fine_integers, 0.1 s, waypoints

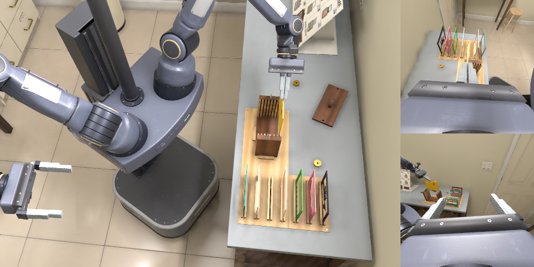R 229 -432 1313, 78 59 -21, 62 -77 16, 110. L 454 251 1068, 41 -70 -59, -86 -51 0, 2. Base. Camera 731 -474 2169, -33 36 -87, 80 60 -6
22933,-43245,131339,-20559,-8749,-17542,11000,45385,25148,106832,21359,-12216,10817,182,0,0,0

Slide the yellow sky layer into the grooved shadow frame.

22971,-43279,131326,-20556,-8752,-17547,11000,45387,25085,102452,21259,-12154,10969,20,-25,-3,-12
